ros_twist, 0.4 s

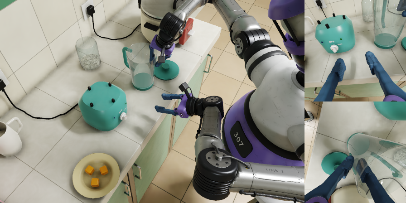R 359 -413 158, 23 -16 -96, 78 -56 28, 8. L 376 -232 115, 68 -60 -42, -64 -77 6, 46. Camera 566 348 948, -15 -58 -80, -97 24 0

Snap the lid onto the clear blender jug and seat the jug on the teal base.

right_twist: {linear: {x: 0.000, y: 0.000, z: 0.012}, angular: {x: 0.00, y: 0.00, z: 0.01}}
right_gripper: {position: 0.000}
left_twist: {linear: {x: 0.000, y: 0.000, z: 0.000}, angular: {x: 0.00, y: 0.00, z: 0.00}}
left_gripper: {position: 0.046}
